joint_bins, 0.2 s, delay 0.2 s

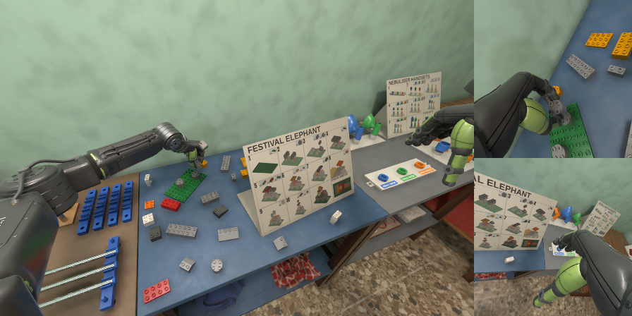R joints 91 67 -55 114 -101 96 -138, 451 -308 356, -1 0 -100, 100 1 -1, 96, tips 15 -12 123, 21 106 124, 4 106 125, -13 107 122, -28 104 102. L joints 73 43 -80 74 61 -52 31, 643 266 85, 0 0 -100, -99 11 0, 25, tips 15 -28 124, 23 -68 125, 6 -68 125, -10 -41 57, -22 -42 51. Torso joints 400. Base. Camera 107 14 598, 75 13 -65, 17 -99 0

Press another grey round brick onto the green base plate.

128 128 128 128 128 128 128 255 128 128 128 128 128 128 128 128 128 128 128 128 128 128 128 125 127 125 121 122 131 138 26 128 129 128 128 127 128 128 127 128 128 128 128 128 128 128 128 128 128 128
